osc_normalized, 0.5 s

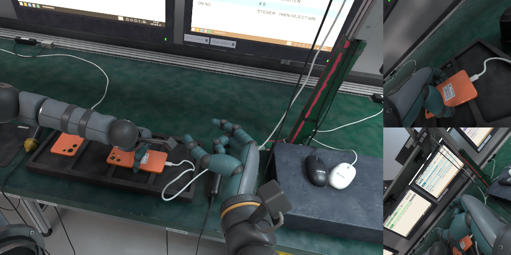R 380 -162 1110, 34 94 0, 94 -34 0, 33, tips 15 14 124, 15 80 125, 6 44 75, -10 40 66, -21 39 60. L 487 53 818, 0 5 -100, -93 -37 -2, 71, tips 7 -4 124, 21 -89 125, 4 -91 125, -10 -92 121, -28 -85 109. Camera 70 -272 1409, 69 29 -66, 45 -89 8

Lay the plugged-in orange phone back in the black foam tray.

[0.000, 0.000, 0.000, 0.000, 0.000, 0.000, 0.31, 0.000, 0.000, 0.000, 0.000, 0.000, 0.000, 0.000, 0.000, 0.000, 0.000, 0.000, 0.000, 0.000, 0.000, 0.000, -0.001, -0.001, -0.002, 0.000, 0.000, 0.000, -0.69, -0.014, 0.239, 0.017, 0.004, -0.141, 0.005, 0.000, -0.095, 0.006, 0.000, -0.064, -0.001, -0.001, -0.034, -0.006]
